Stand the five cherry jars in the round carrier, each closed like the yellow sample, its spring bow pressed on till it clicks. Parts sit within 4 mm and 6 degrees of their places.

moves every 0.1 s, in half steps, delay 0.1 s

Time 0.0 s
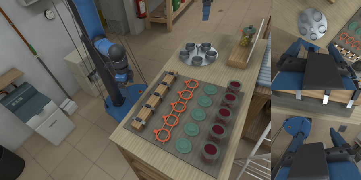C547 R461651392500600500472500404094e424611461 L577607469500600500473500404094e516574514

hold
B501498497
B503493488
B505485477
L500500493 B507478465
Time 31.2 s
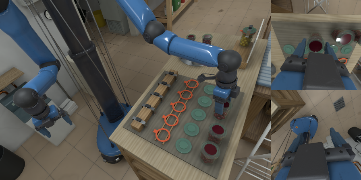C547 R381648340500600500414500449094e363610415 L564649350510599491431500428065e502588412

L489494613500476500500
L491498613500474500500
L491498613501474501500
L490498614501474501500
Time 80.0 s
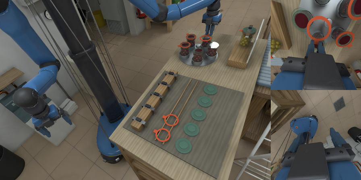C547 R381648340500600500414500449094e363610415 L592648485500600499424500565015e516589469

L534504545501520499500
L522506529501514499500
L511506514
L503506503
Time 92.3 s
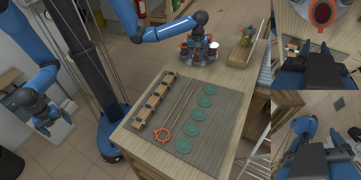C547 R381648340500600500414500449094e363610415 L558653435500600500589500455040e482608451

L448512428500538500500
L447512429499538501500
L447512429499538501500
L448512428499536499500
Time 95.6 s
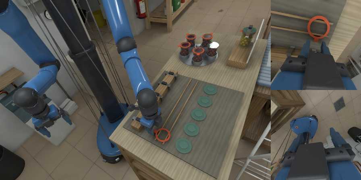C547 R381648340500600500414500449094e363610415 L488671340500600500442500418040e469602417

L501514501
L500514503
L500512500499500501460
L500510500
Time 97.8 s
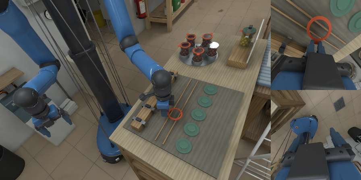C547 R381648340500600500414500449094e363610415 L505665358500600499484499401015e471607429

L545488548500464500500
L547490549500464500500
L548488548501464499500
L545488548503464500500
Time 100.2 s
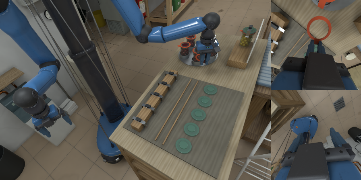C547 R381648340500600500414500449094e363610415 L567649421500600500600500498015e491605444

L545494548500464500500
L547494549500462500500
L547496547500462500500
L545496548501464499500
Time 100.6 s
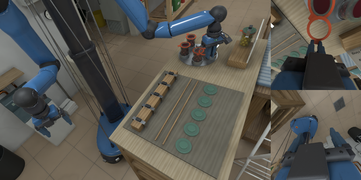C547 R381648340500600500414500449094e363610415 L576648431500600500597500523015e499601447

L547496549501464499500
L547496549500464500500
L545496548500464500500
L547498547501464499500
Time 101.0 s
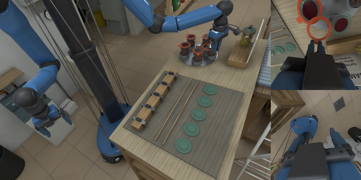C547 R381648340500600500414500449094e363610415 L588648443499600500585501552015e508597450

L547498547501464499500
L545498548500464500500
L540498542499468499500
L533500535500472497500
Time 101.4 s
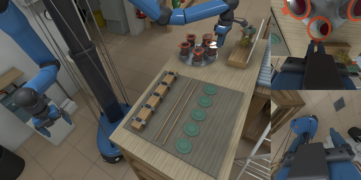C547 R381648340500600500414500449094e363610415 L598648453499600500568501574015e518590453

L523506525501480499500
L515508516500488500500
L508508509500494500500
L503506503
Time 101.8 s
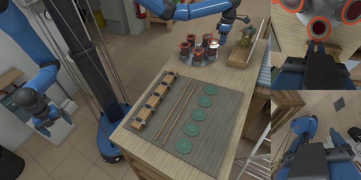C547 R381648340500600500414500449094e363610415 L603649458500600500557500582015e523585456

L500504500
hold
hold
hold
L500512500
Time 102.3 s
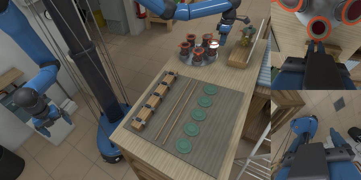C547 R381648340500600500414500449094e363610415 L603650458500600500557500582015e524584456

L500524500
L500522500
L500514500501500499525
hold
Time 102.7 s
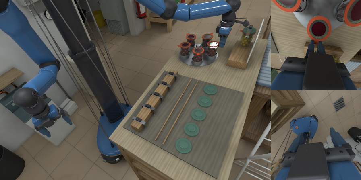C547 R381648340500600500414500449094e363610415 L603654458500600500557500582015e524583456

hold
hold
hold
L500500500
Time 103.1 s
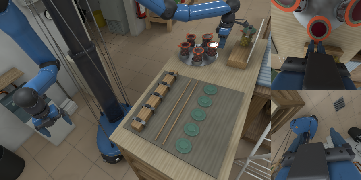C547 R381648340500600500414500449094e363610415 L603655458500600501557499582015e524584456

hold
hold
hold
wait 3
L497486497500502500500
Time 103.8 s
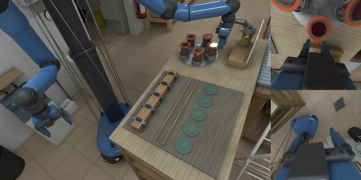C547 R381648340500600500414500449094e363610415 L603655458500600501557499582040e524584456

L495472489500506500500
L487470474500516500500
L478478460500526500500
L473492448499532501500
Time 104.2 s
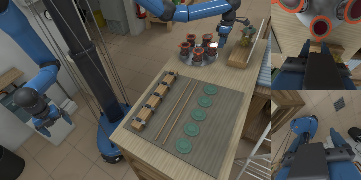C547 R381648340500600500414500449094e363610415 L602650455500600501562499579040e522586455

L472504441499534501516
L470512440500536500500
L469514441500538500500
L469514441500536500500
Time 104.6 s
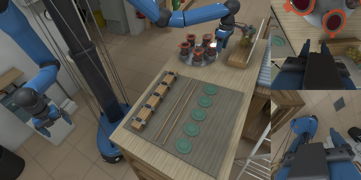C547 R381648340500600500414500449094e363610415 L596650443500600500580500560040e516591450

L469516441500536500500
L469518441499536501500
L470518443499536501500
L469520441500536500500
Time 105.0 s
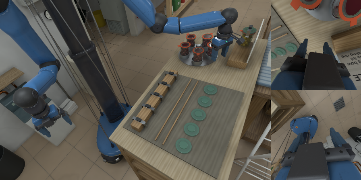C547 R381648340500600500414500449094e363610415 L589654430500600500594500535056e510595445

L469520441500536500500
L470520440500536500500
L470520440500536500500
L470520443500536500500
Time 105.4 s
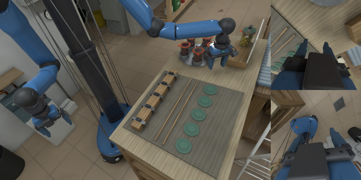C547 R381648340500600500414500449094e363610415 L582658417500600501600500508056e506597440

L470518443499536501500
L469518441499536501500
L470520443500536500500
L474518450499532499500
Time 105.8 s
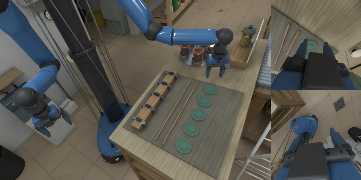C547 R381648340500600500414500449094e363610415 L576662405500600500599500484056e502598436

L477516458499526499500
L482516470500518500500
L491516481499512501500
L496512490499506501500
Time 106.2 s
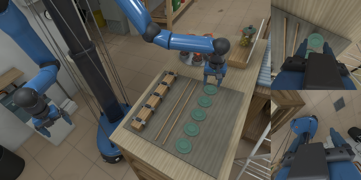C547 R381648340500600500414500449094e363610415 L570667394501600500592500461056e500598432

L500508497
L500504500
hold
hold
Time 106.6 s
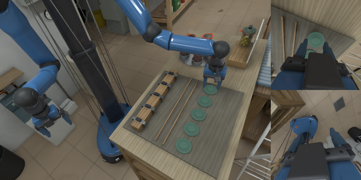C547 R381648340500600500414500449094e363610415 L570669393500600500591500458056e501597431

L500508500
L500516500
L500516500
L500512500500500500460
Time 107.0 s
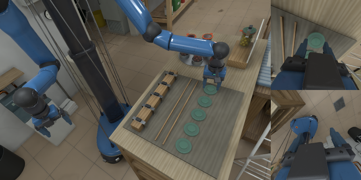C547 R381648340500600500414500449094e363610415 L570671393500600500591500458056e501597431

L500510500500500500460
L500506500500500500460
L500502500
hold
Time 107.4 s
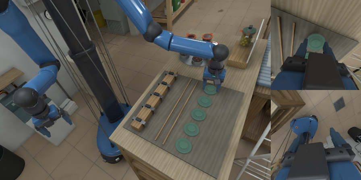C547 R381648340500600500414500449094e363610415 L570673393500600500591500458056e502597431

L500500500500500500460
L500500500500500500490
L500500500500500500490
L500500500500500500490
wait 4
L500484506500502500500
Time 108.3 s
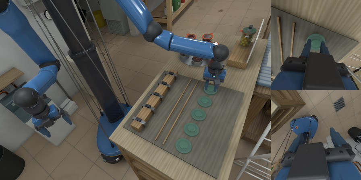C547 R381648340500600500414500449094e363610415 L570673393500600500591500458034e502597431

L500464517500504500500
L500448544499508499500
L498442571500514500500
L496444589500518500500
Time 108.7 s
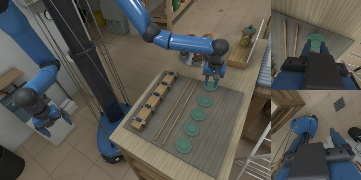C547 R381648340500600500414500449094e363610415 L570666397500600500589500455034e499599434

L497448599501520501500
L497450602501522501500
L497450602501522501500
L497452602503520500500
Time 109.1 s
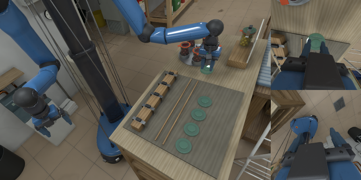C547 R381648340500600500414500449094e363610415 L569655418500600499582499442034e494603443

L497452602501520499500
L497458605500522500500
L499468609501522501500
L498482612501522501500
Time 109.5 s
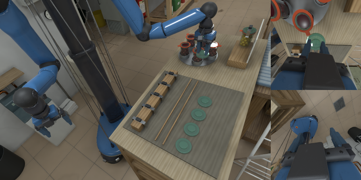C547 R381648340500600500414500449094e363610415 L569644441501600499571499430034e491605451

L498494612501524501500
L498502612503524500500
L498504612501522499500
L497504613500522500500
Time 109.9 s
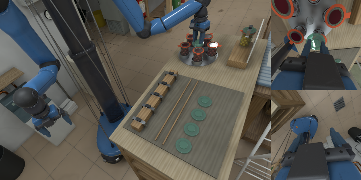C547 R381648340500600500414500449094e363610415 L569642462500600499560500420034e492605458

L498504612500524500500
L499506600503522500500
L498506585503518500500
L498508562501512499500
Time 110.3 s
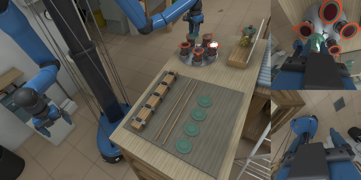C547 R381648340500600500414500449094e363610415 L568644486500600499545499411034e494603466

L499510540500508500500
L499508520
L500506506
L500504500
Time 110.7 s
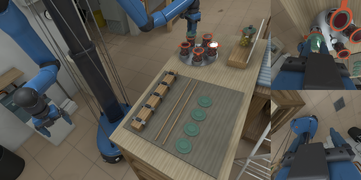C547 R381648340500600500414500449094e363610415 L568646499500600499537499407034e495602469

hold
hold
L500508497
L500518497
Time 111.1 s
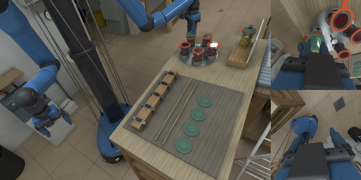C547 R381648340500600500414500449094e363610415 L568647499500600500537500407034e495602469

L500516497
L500508500501500499522
L500504500
hold
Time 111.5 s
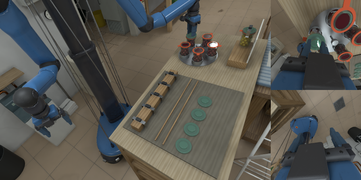C547 R381648340500600500414500449094e363610415 L568650498500600500537500407034e494603469

hold
hold
hold
hold
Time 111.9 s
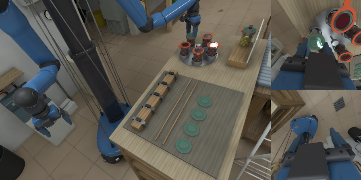C547 R381648340500600500414500449094e363610415 L568650498500600500537500407056e494603469

hold
L499484496
L498470486500504500500
L496468455500512500500
L494474423499518501500
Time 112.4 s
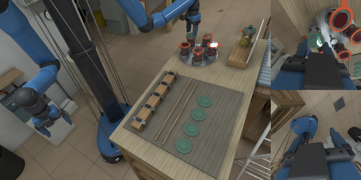C547 R381648340500600500414500449094e363610415 L568647497500600500536500407056e494603468

L491486404499524501500
L491498398500526500500
L491508395500526500500
L491508395500526500500
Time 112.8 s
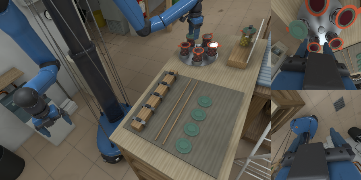C547 R381648340500600500414500449094e363610415 L566643480500600500522500402056e490605461

L490508396499526501500
L490510396499526501500
L491512395499526499500
L491512395499526499500
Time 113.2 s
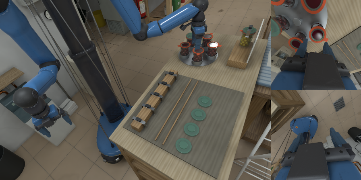C547 R381648340500600500414500449094e363610415 L564645457500600500502500400056e487607455

L491516395499526501500
L493520397499524501500
L493524399499524499500
L493528399499526499500
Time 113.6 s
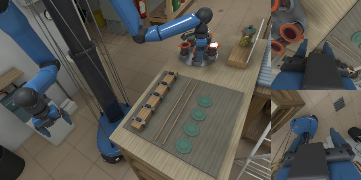C547 R381648340500600500414500449094e363610415 L562649431500600501480500402056e486607449

L493530399499526501500
L493530399499524501500
L491530398499524499500
L490530399499526499500
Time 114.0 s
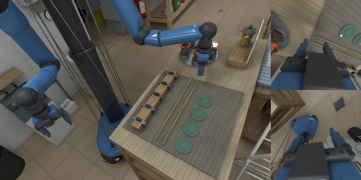C547 R381648340500600500414500449094e363610415 L560656409500600501462500408056e488605441

L491530401497526500500
L494528404497524500500
L495526414500520500500
L496524429500516500500
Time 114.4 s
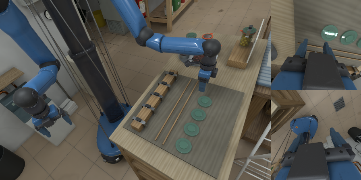C547 R381648340500600500414500449094e363610415 L558663387500600500445500417056e492602432

L497520450497512500500
L498518472497508500500
L499512487
L500508497
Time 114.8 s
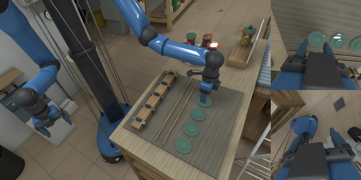C547 R381648340500600500414500449094e363610415 L557668375500600500437500422056e496598425

hold
hold
hold
hold
L499508501
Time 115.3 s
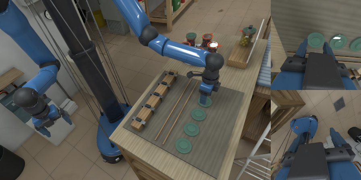C547 R381648340500600500414500449094e363610415 L557669374500600500437500422056e496597425

L499516501
L499518501
L500514500501500499460
L500510500501500499460
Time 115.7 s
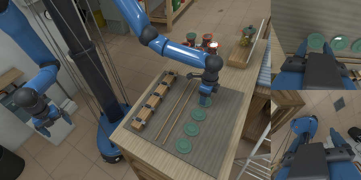C547 R381648340500600500414500449094e363610415 L557671375500600500437500422056e496597424

L500506500500502500460
hold
L500500500500500500460
L500500500500498500465
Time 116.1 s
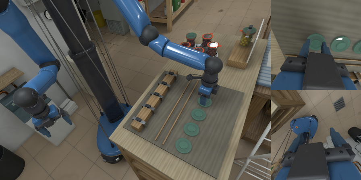C547 R381648340500600500414500449094e363610415 L557673375500600500436500423035e497597424

hold
hold
hold
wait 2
L500484506
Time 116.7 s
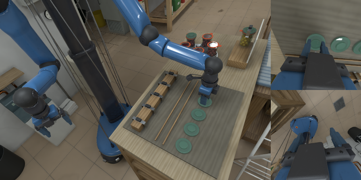C547 R381648340500600500414500449094e363610415 L557673375500600500437500422034e497597424

L504468513500498500500
L512454536500492500500
L517448561500486500500
L523454583500482500500
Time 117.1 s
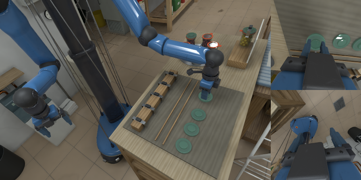C547 R381648340500600500414500449094e363610415 L558667378500600500439500421034e495599427

L527464593500478500500
L530468596500476500500
L529468594501478501500
L527470596501478501500
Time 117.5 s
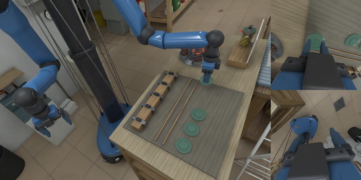C547 R381648340500600500414500449094e363610415 L565657400500600499454500411034e494602436

L529470597500478500500
L530470596501478499500
L529470597503478500500
L529472597501476501500
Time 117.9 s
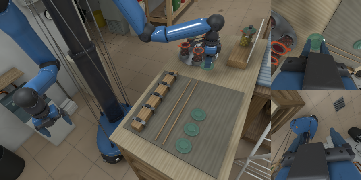C547 R381648340500600500414500449094e363610415 L571652419500600499468500405034e495603443

L530474596500476500500
L531478597501478499500
L530482598501478499500
L528486600500476500500
